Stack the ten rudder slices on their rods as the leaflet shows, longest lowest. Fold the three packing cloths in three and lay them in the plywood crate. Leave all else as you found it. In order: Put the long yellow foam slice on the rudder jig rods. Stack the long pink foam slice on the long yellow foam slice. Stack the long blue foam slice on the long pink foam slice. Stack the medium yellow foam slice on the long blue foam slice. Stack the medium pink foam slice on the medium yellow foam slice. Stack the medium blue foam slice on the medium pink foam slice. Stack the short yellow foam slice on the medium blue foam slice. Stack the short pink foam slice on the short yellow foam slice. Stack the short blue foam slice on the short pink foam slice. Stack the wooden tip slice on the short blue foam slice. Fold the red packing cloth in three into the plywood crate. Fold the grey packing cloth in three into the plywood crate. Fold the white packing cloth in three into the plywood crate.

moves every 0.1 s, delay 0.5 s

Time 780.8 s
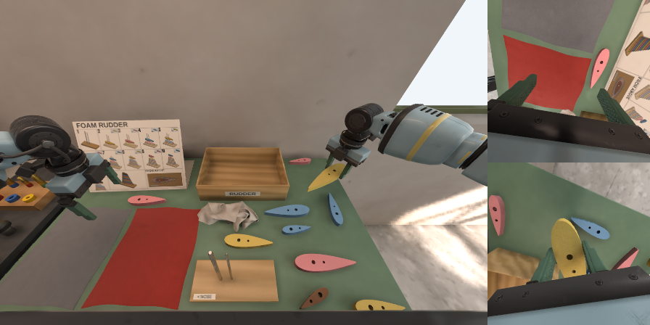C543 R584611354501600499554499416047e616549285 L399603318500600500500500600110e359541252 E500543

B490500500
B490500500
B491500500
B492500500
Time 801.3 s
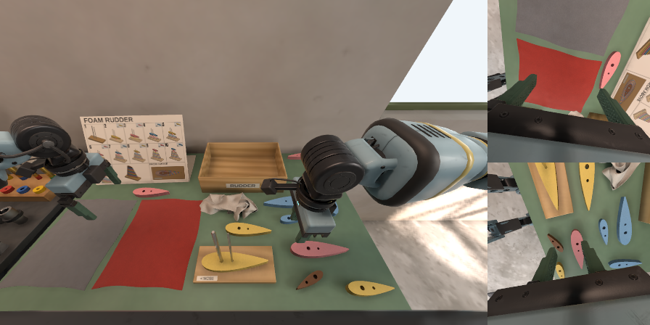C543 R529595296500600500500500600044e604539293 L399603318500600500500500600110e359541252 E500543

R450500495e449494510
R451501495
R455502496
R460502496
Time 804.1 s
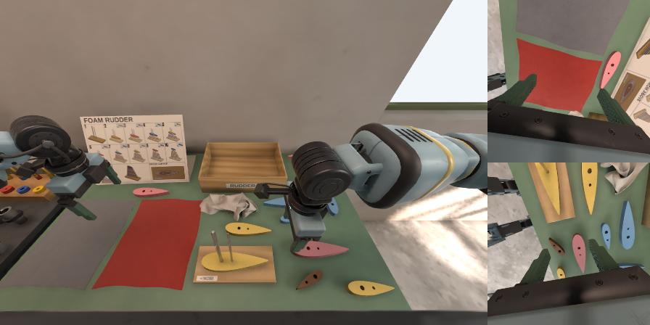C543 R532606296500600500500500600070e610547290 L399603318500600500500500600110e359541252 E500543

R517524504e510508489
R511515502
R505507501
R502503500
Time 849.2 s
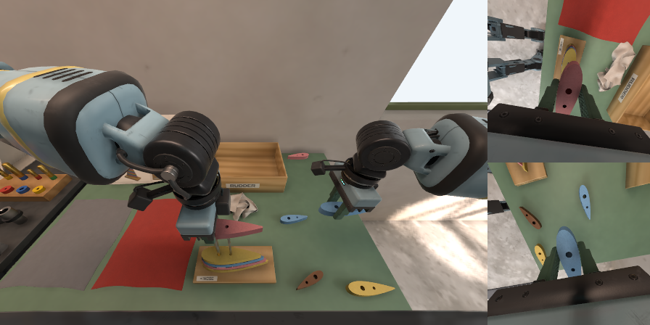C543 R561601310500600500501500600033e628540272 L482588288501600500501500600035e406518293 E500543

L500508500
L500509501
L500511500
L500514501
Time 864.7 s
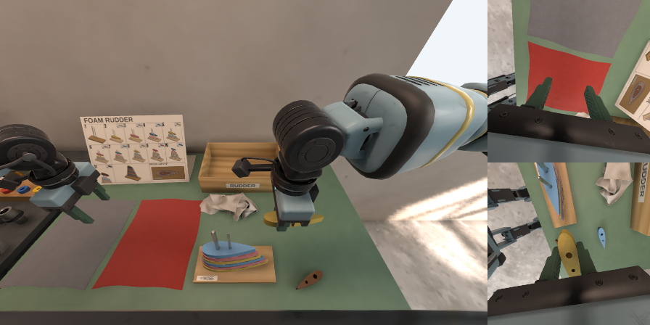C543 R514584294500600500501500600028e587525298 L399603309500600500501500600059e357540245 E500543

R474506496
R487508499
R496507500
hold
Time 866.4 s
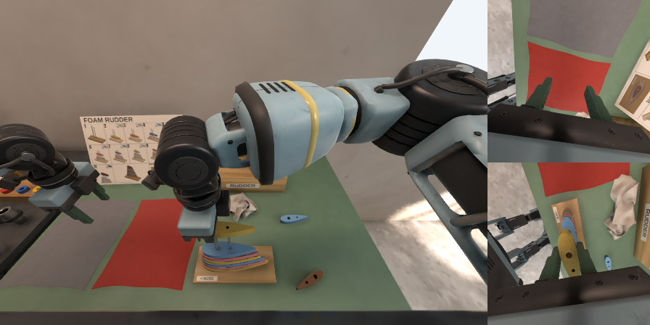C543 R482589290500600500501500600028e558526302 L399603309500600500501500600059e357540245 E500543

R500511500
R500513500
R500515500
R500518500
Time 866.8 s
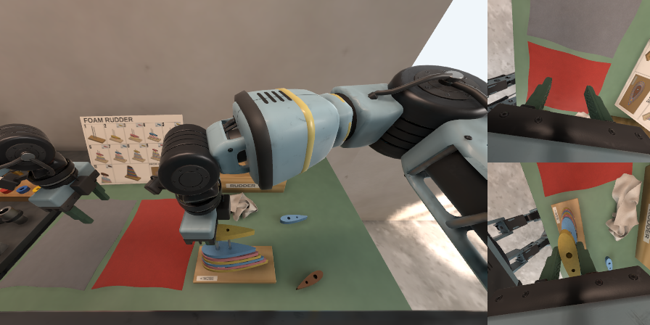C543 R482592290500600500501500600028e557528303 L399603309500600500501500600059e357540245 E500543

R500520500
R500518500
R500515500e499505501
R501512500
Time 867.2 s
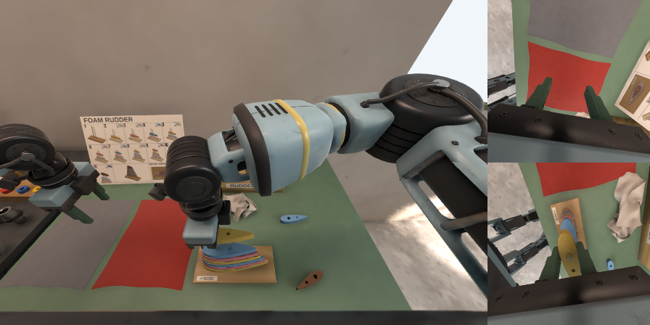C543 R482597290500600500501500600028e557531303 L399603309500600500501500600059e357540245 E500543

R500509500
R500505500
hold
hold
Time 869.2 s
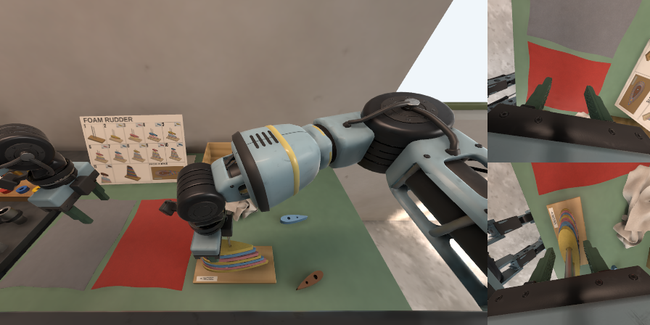C543 R484606290500600500501500600051e559535304 L399603309500600500501500600059e357540245 E500543

R547501512499513499500
R540500513499516499500
R534501513500518500500
R530502514500518500500e530498486
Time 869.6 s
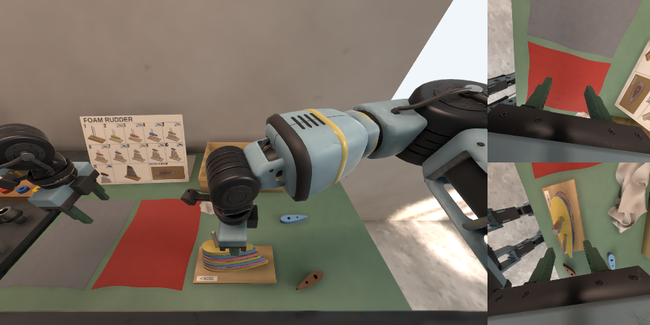C543 R500600292500600500502500600051e578531302 L399603309500600500501500600059e357540245 E500543

R529502514500518499500e525499487
R529501513500519499500e525501486
R528502513500519500500
R528502513500518500500
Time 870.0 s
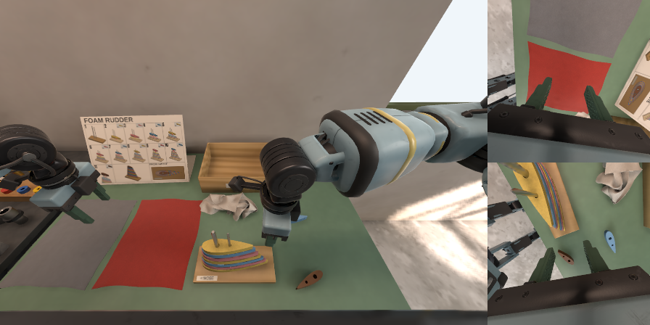C543 R519600297500600500522500598051e597532296 L399603309500600500501500600059e357540245 E500543

R529502513500518499500
R529501513500518499500
R528502514500518500500
R527502513500518500500
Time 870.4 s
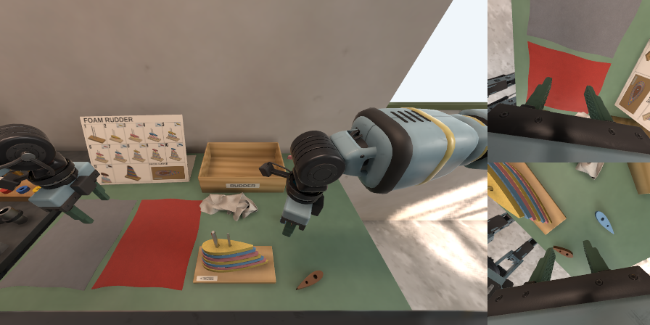C543 R532601302500600500548500588051e608532290 L399603309500600500501500600059e357540245 E500543

R527502513500518500500
R527502513500518500500e514501486
R526502512500518499500e511499488
R524501512500518499500
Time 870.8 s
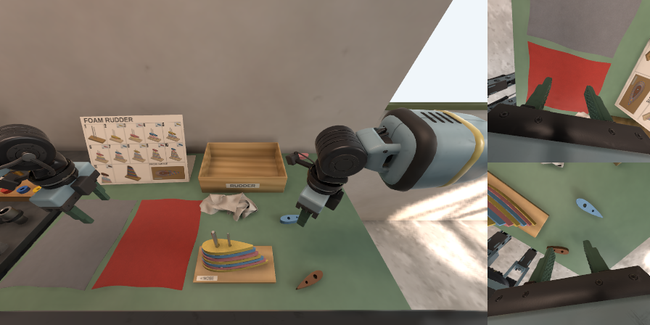C543 R544602308500600500570500572051e617534283 L399603309500600500501500600059e357540245 E500543

R522501512501518500500
R522503511500518500500
R521502511500518500500
R520502511500518500500
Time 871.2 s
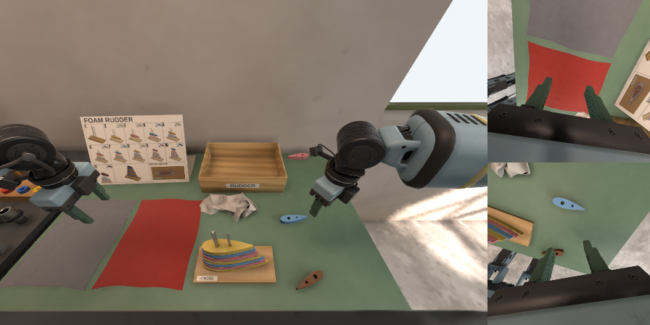C543 R556602313500600500587501550051e623535277 L399603309500600500501500600059e356540245 E500543

R518502511500518499500
R518502511500518499500
R517502511500518500500
R516502511500519500500e503499496
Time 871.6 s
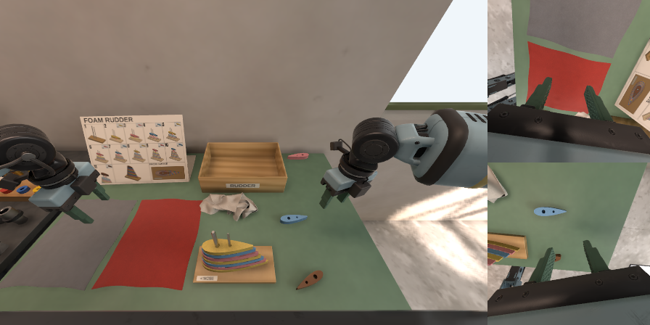C543 R566603318500600500597500525051e627537273 L399603309500600500501500600059e357540245 E500543

R515502510500519500500e502498497
R515502510501518500500
R515502510500518500500
R514502509500518500500
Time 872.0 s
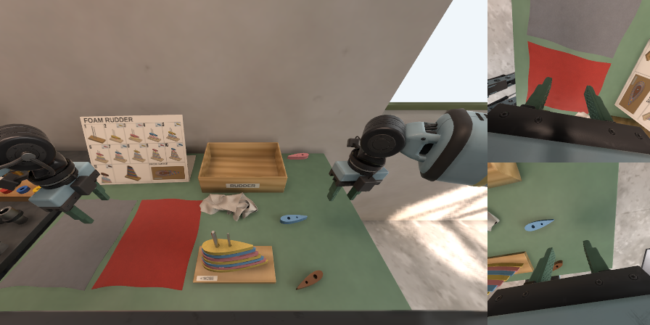C543 R574604323500600500600500498051e629538270 L399603309500600500501500600059e357540245 E500543

R512502509500518499500
R512503509500518499500
R512503510500518500500
R513502509500518500500
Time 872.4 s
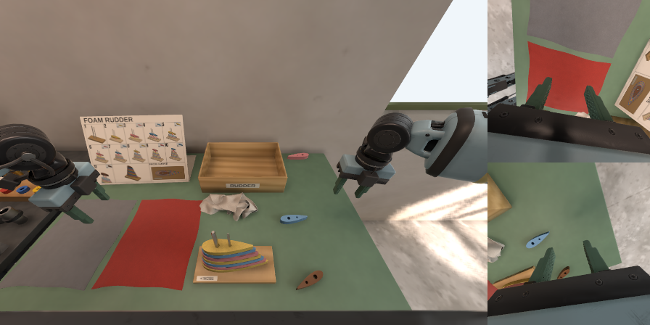C543 R581605327500600500596500470051e630538269 L399603309500600500501500600059e357540245 E500543

R513502509500518500500e499498501
R512502509500518500500
R512502510501518500500
R512503509500518500500
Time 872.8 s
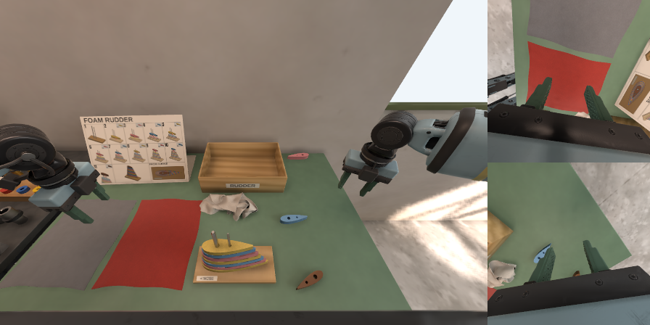C543 R586606331500600500584500446051e630539269 L399603309500600500501500600059e357540245 E500543

R512502509500518500500
R511502509500516499500
R510502508500514499500
R508501506500511500500
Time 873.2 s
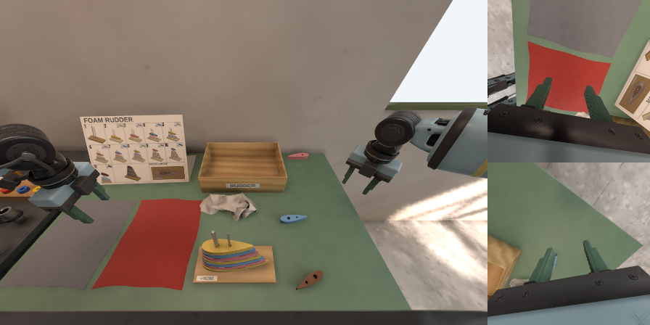C543 R591607335500600500566500425051e630539270 L399603309500600500501500600059e357540245 E500543

R505501503501507500500
R502501501501503500500
R501500500500501500500
hold
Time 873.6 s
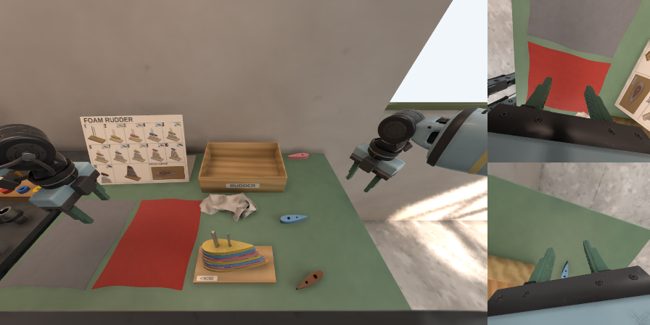C543 R596608339500600500545500411051e629540271 L399603309500600500501500600059e357540245 E500543

hold
B501500501
B509500509
B524500523
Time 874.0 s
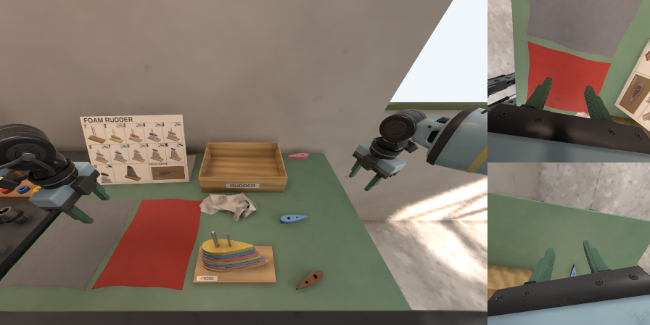C543 R598608340500600500537500407051e629540271 L399603309500600500501500600059e357540245 E500543

B540501538
R499503506 B550502548
B551503549
B545502543
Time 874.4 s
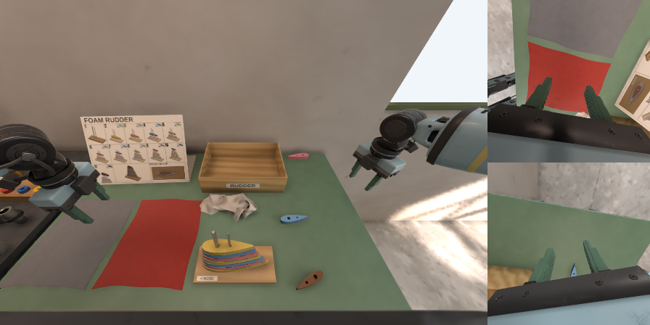C543 R598608341500600500537500407051e629540272 L399603309500600500501500600059e356540246 E500543

B532501531
B515500516
hold
hold
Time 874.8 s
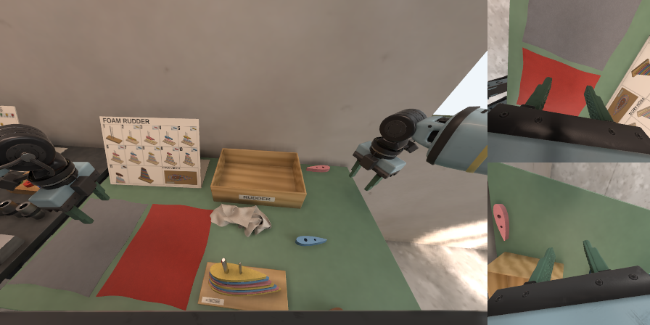C543 R598608340500600500537500407051e629540270 L398603309500600500501500600059e356540244 E500543

hold
hold
hold
hold
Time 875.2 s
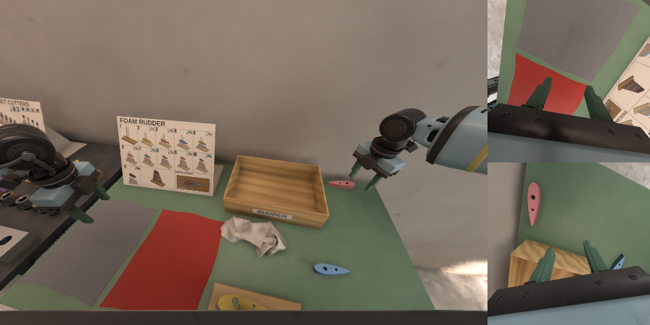C543 R598608340500600500537500407051e629540270 L399603309500600500501500600059e357540244 E500543

hold
R503502504501502500493
R507505510502505500500
R512508517504508501500
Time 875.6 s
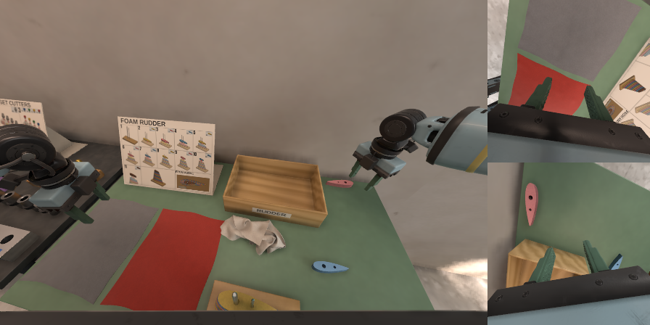C543 R598608340500600500537500407051e629540271 L399603309500600500501500600059e357540245 E500543

R516509522506511501500
R519511525507513501500
R520512527507514501500
R521513528508515501500
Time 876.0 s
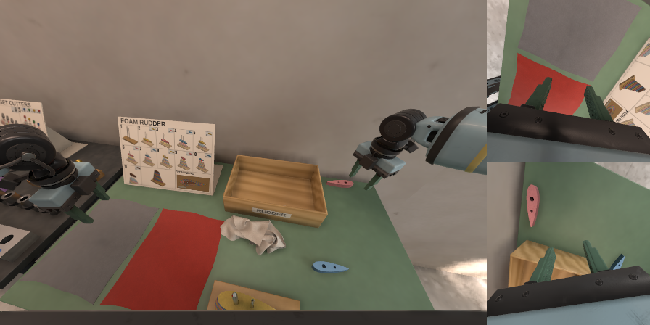C543 R600609342500600501534501406044e629541272 L399603309500600500501500600059e357540245 E500543

R520514529508514501500
R519520527507513501500
R517527525506511501500e487513515
R510533520504507500500
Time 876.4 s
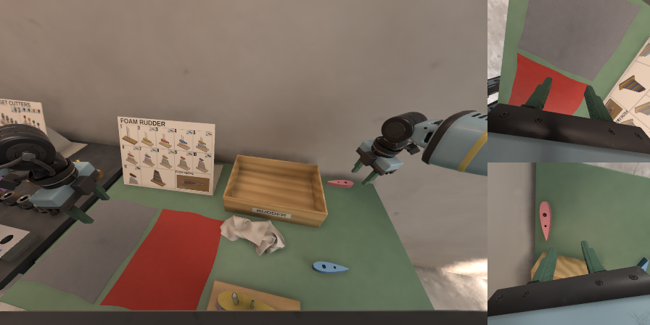C543 R608614352499599510516510402044e627544274 L399603309500600500501500600059e357540245 E500543

R504533513
R501527507
R500517504
R500509501
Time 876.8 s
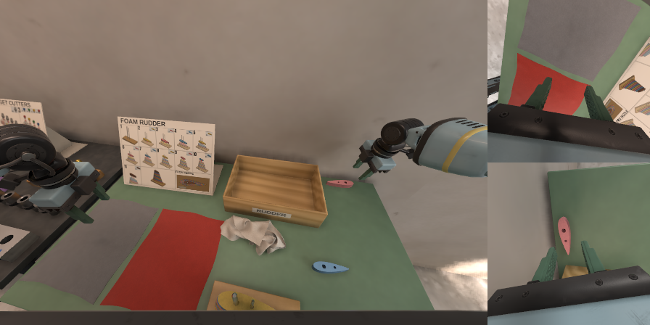C543 R616622364501598520496520402044e623549279 L399603309500600500501500600059e357540245 E500543

hold
hold
R499503500
R498508500
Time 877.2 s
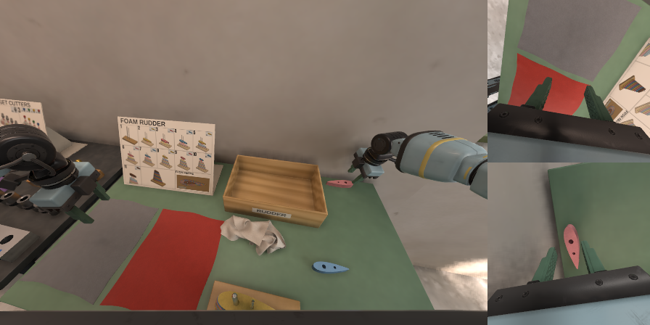C543 R617634368501598521494521403044e618555283 L399603309500600500501500600059e357540245 E500543

R497515501500501500500
R498519501
R499520502
R499519503
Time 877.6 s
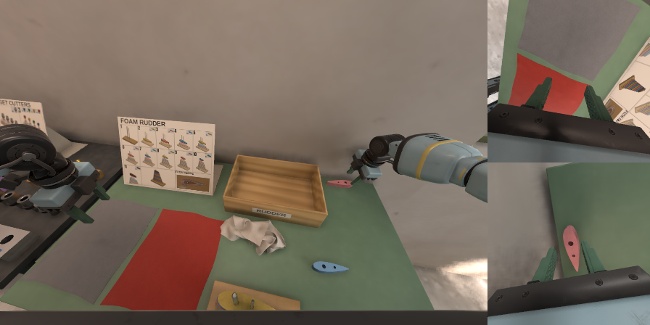C543 R617635368501598522494522403044e618556283 L399603309500600500501500600059e357540245 E500543

R499514503
R500509502
R500504501
R501502500
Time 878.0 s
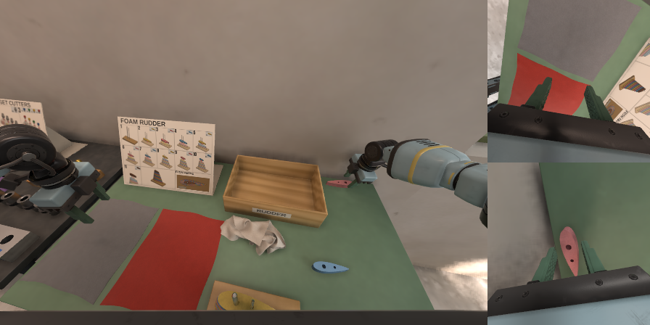C543 R616642368502598522493522403044e615560285 L399603309500600500501500600059e357540245 E500543

hold
hold
R501502500500500500482
hold
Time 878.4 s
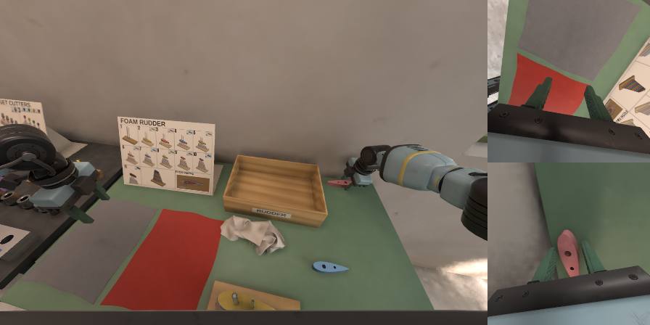C543 R616646369502598522493522403044e612563286 L399603309500600500501500600059e357540245 E500543

hold
R500501501
hold
hold
hold
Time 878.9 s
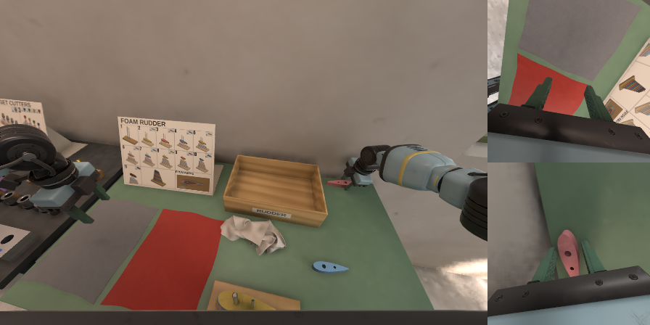C543 R616647369502598521493521403035e612564286 L399603309500600500501500600059e357540245 E500543

hold
R500495499
R500489498e507488497
R500480496
R498474492499499500500
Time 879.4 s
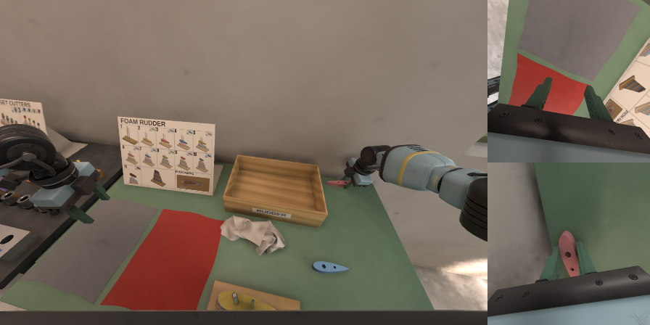C543 R616647369502598521493521403027e612564286 L399603309500600500501500600059e357540245 E500543

R497471487498497500500
R495471483495495500500
R493473479493493500500
R491474477493492500500
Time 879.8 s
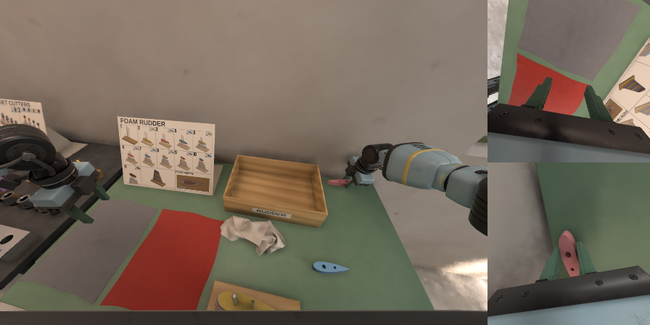C543 R616642368502598522493522403027e615559285 L399603309500600500501500600059e357540245 E500543

R491475476492492500500
R491475477492492500500
R491476479492492500500e506486492
R493479481493493499500e504486495
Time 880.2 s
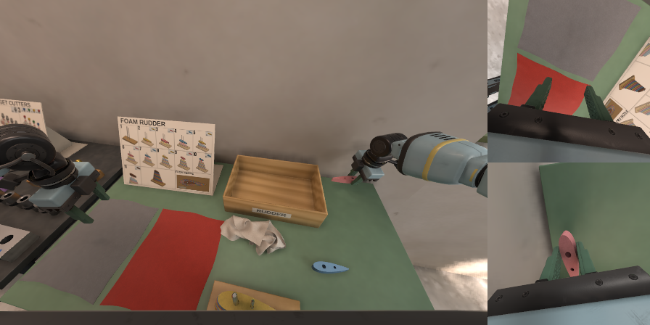C543 R614630361501599516500516401027e622552280 L399603309500600500501500600059e357540245 E500543

R495485486495494499500
R497491491497496500500
R498495496
R499498499
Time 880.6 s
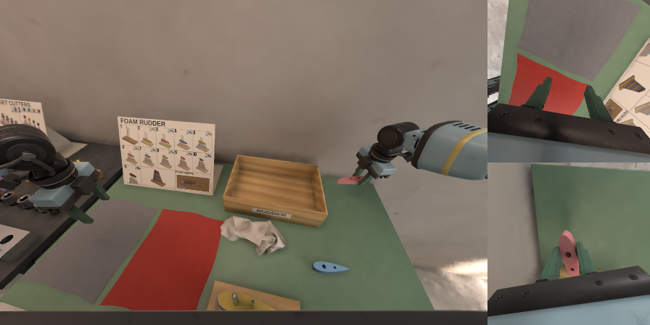C543 R610619352500600505512505401027e626546276 L399603309500600500501500600059e357540245 E500543

R500500500499500500500
hold
hold
B499500499
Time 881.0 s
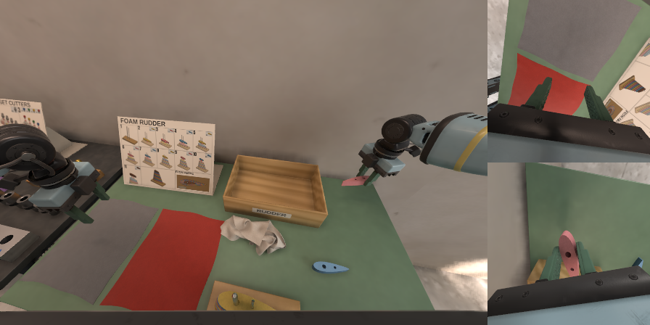C543 R608614347500600501518501402027e627543274 L399603309500600500501500600059e357540245 E500543

B490500490
B476501475
B461501460
B451502452
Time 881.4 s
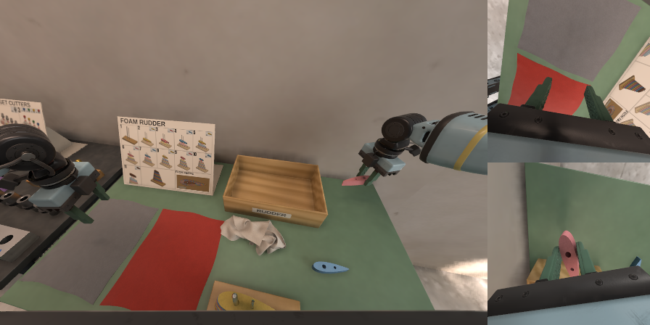C543 R608614347500600500518500402027e627543274 L399603309500600500501500600059e357540245 E500543

B450502451
B457502457
B471501470
B488500487
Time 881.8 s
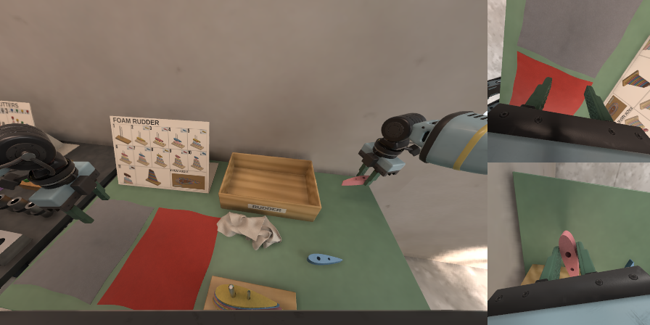C543 R608615347500600499518499402027e627543273 L399603309500600499501501600059e357540244 E500543

hold
hold
hold
hold
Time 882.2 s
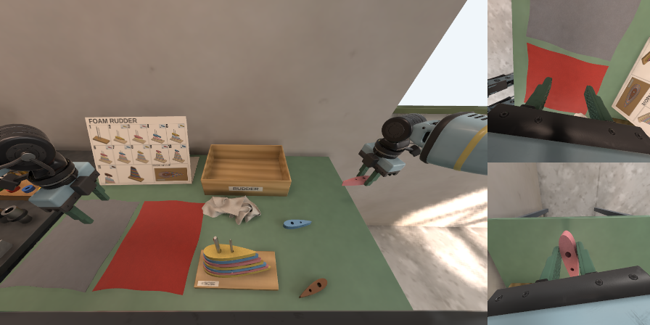C543 R608614348500600501518501402027e627543276 L399603309500600500501500600059e356540246 E500543

hold
hold
hold
hold
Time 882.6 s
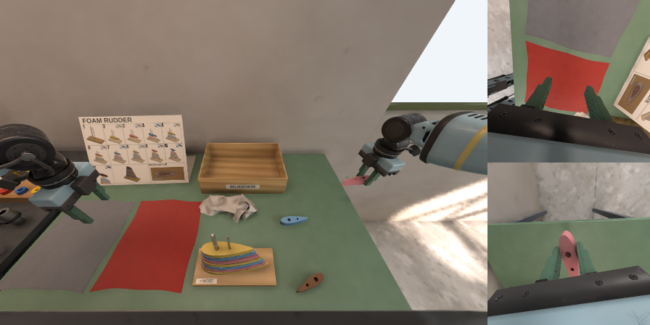C543 R608614347500600500518500402027e627543274 L399603309500600500501500600059e357540244 E500543

hold
R496498498500497500500
R491496497500494500500
R485494496500489500500
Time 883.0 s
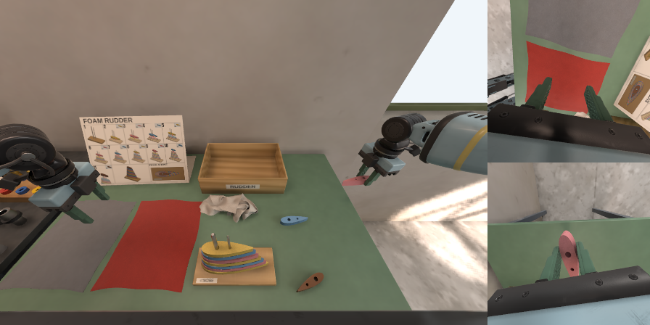C543 R608614347500600500518500402027e627543274 L399603309500600500501500600059e357540245 E500543

R480492494500485500500
R476490492500483500500
R475490491500482500500
R475490492500482500500
